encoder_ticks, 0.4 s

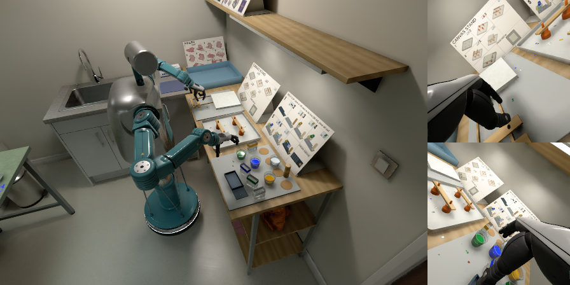R joints 114 101 -109 135 71 -45 21, 403 -344 1072, 19 7 -98, 92 33 21, 96, tips 15 -12 123, 21 106 124, 4 106 125. L joints 107 84 -119 133 44 -56 65, 412 337 984, 0 0 -100, -100 -2 0, 15, tips 15 -26 124, 16 -68 125, 6 -43 74. Torso joints 353. Base. Camera 169 -1118 1832, 16 73 -66, 96 -27 -6
3343,3193,806,3582,2857,1537,2292,96,15,-12,123,21,106,124,4,106,125,3261,3002,695,3556,2554,1411,2791,15,15,-26,124,16,-68,125,6,-43,74,353,0,0,2048

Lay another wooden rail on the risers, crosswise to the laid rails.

3343,3192,806,3582,2856,1537,2293,96,15,-12,123,21,106,124,4,106,125,3251,3139,727,3477,2672,1497,2541,15,15,-25,124,16,-69,126,6,-43,74,353,0,0,2048
